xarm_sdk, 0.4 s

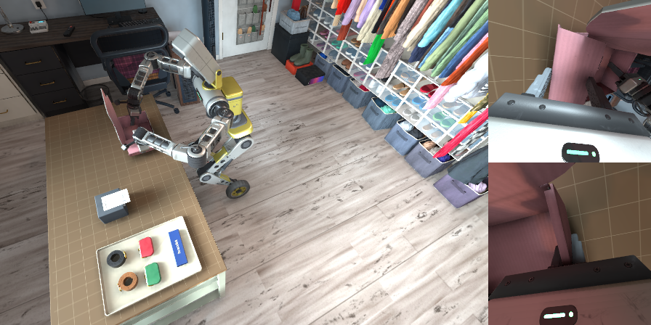R 513 -159 22, 34 2 -94, 5 -100 0, 9. L 486 111 93, 14 -54 -83, 4 -84 55, 67. Base. Camera 389 1099 1104, -29 -53 -80, -91 41 6
right.set_servo_cartesian([512.7, -159.1, 21.6, 180.0, -19.8, 3.0])
right.set_gripper_position(73)
left.set_servo_cartesian([486.4, 110.9, 92.6, 146.8, -5.5, 6.1])
left.set_gripper_position(519)
base.move(0.0, 0.0, 0.0)

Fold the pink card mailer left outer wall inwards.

right.set_servo_cartesian([513.2, -159.4, 9.6, 180.2, -20.2, 3.1])
right.set_gripper_position(68)
left.set_servo_cartesian([495.5, 69.6, 85.4, 156.9, -14.3, 8.7])
left.set_gripper_position(518)
